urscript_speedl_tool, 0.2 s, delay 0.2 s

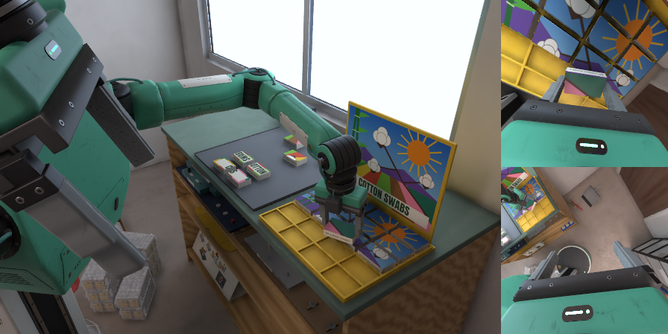R -95 153 224, 37 92 13, 15 8 -98, 110. L 195 601 707, 11 99 5, 80 -6 -59, 74. Base. Camera 673, -2 51 86, 100 5 0

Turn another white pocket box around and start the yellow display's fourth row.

speedl(in_tool([0.000, 0.000, 0.000, 0.00, 0.00, 0.00]), a=5) # right
rq_move(0) # right
speedl(in_tool([-0.067, 0.133, 0.019, -0.07, -0.01, 0.64]), a=5) # left
rq_move(88) # left
set_base([0.000, 0.000, 0.00])
